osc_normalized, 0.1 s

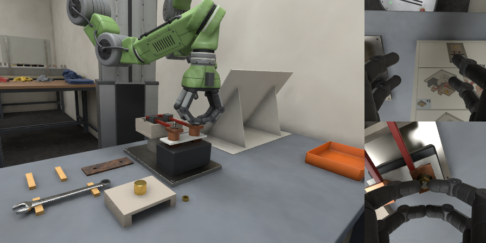R 475 37 123, 0 0 -100, 13 99 0, 7, tips 18 -12 130, 18 11 131, -18 6 128, -18 -6 128. L 259 179 169, 0 0 -100, -20 98 0, 71, tips 18 44 147, 18 -43 146, -18 -44 147, -18 44 146. Base. Camera 948 -262 271, -86 45 -25, 46 89 5

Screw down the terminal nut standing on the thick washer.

[-0.013, -0.019, 0.000, 0.001, 0.002, -0.340, 1.00, 0.000, 0.000, 0.000, 0.000, 0.000, 0.000, 0.000, 0.000, 0.000, 0.000, 0.000, 0.000, 0.000, 0.000, 0.000, 0.000, 0.000, 0.000, -0.14, 0.000, 0.000, 0.000, 0.000, 0.000, 0.000, 0.000, 0.000, 0.000, 0.000, 0.000, 0.000, 0.000, 0.000, 0.000]
